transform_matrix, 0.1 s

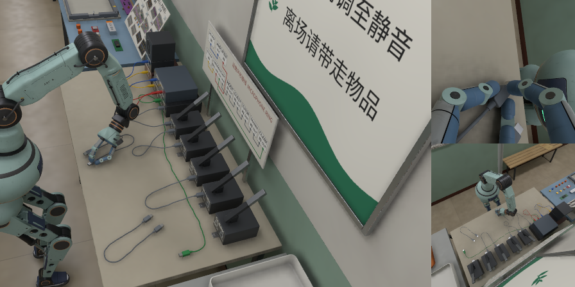R 265 -64 18, -67 -48 -57, -74 53 42, 14, tips 0 -13 147, 12 7 146, -11 14 145. Base. Camera 128 -1348 1358, 34 64 -69, 93 -36 13
matrix: -0.096 -0.740 -0.666 0.265 -0.698 0.527 -0.485 -0.064 0.710 0.418 -0.567 0.018; gripper: 0.014; thumb: 0.000 -0.013 0.147; index: 0.012 0.007 0.146; middle: -0.011 0.014 0.145
base: 0.000 0.000 0.000

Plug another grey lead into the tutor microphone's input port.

matrix: -0.093 -0.743 -0.663 0.264 -0.685 0.531 -0.499 -0.064 0.723 0.408 -0.558 0.013; gripper: 0.000; thumb: 0.000 -0.003 0.140; index: 0.000 0.000 0.137; middle: 0.002 -0.002 0.137
